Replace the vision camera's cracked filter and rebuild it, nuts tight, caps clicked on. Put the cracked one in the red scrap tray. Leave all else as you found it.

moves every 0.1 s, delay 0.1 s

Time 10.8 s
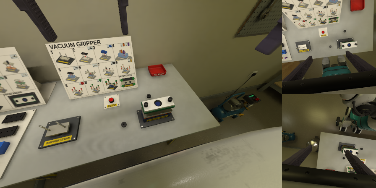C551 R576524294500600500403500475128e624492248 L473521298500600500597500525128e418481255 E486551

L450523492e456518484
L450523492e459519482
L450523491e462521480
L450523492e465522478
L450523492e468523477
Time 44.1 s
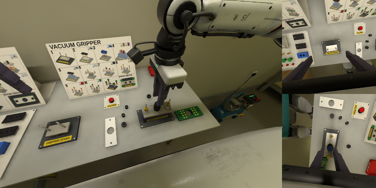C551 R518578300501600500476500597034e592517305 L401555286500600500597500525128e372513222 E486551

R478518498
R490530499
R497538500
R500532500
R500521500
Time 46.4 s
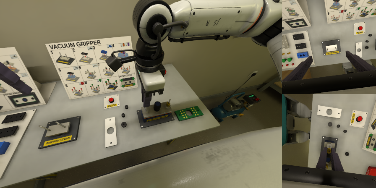C551 R505580298500600500476500597015e580516309 L401555286500600500597500525128e372513222 E486551

R469499468
R466511465
R467522467
R475536475
R484546484
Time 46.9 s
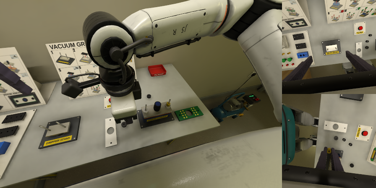C551 R489585281501600500476500597015e559513311 L401555286500600500597500525128e372513222 E486551

R492551492e485523504
R497550497
R500538500
R501524501
R501512500
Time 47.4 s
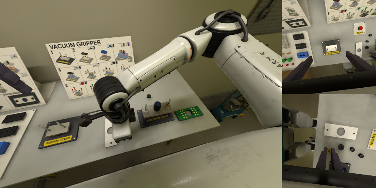C551 R486608277500600500476500597015e550525313 L401555286500600500597500525128e372513222 E486551

hold
R500500500
hold
R500501500
R500507500
R500512500
R500513500
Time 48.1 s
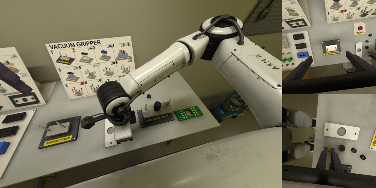C551 R486613278500600500476500597015e550527313 L401555286500600500597500525128e372513222 E486551

R500511500500500500519
R500506500
hold
hold
hold
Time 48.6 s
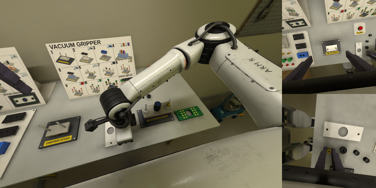C551 R486617278500600500476500597030e549530313 L401555286500600500597500525128e372513222 E486551

hold
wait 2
R500490500
R500478500
R500462501
R500449501
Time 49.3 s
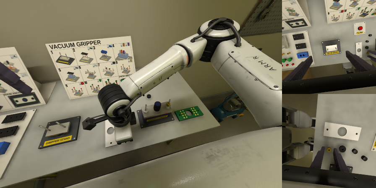C551 R486614277500600500476500597034e550527313 L401555286500600500597500525128e372513222 E486551

R504444502
R510445505
R522453513e532476495
R535464521
R544479526
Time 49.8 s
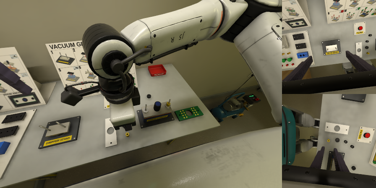C551 R491584281500600500476500597034e560513311 L401555286500600500597500525128e372513222 E486551

R549492529
R551498530
R551500530
R550501530
R547502528e546512478
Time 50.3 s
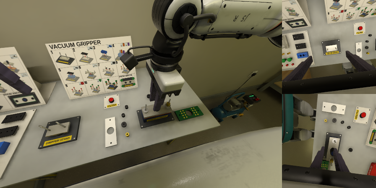C551 R517578296499600500476500597034e592517305 L401555286500600500597500525128e372513222 E486551

R535509522e533510482
R522519514
R510531507
R503537502
R501532500
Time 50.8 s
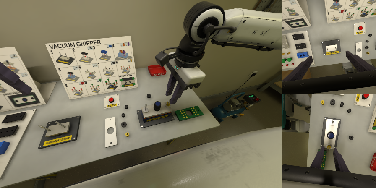C551 R533586306500600500476500597034e608524298 L401555286500600500597500525128e372513222 E486551

R500521500501500500466
R500510500
hold
hold
R500500500
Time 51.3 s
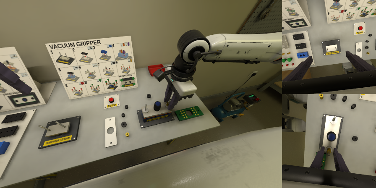C551 R533596306500600500476500597034e608529298 L401555286500600500597500525128e372513222 E486551

hold
hold
hold
R500492500
R500482500
R500471500
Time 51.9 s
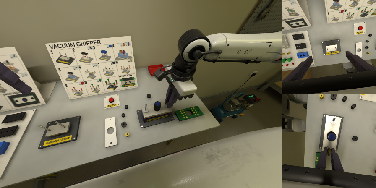C551 R533596306500600500476500597015e608528298 L401555286500600500597500525128e372513222 E486551

R499464499e497482499
R492468495
R484477489
R471488480
R460497472
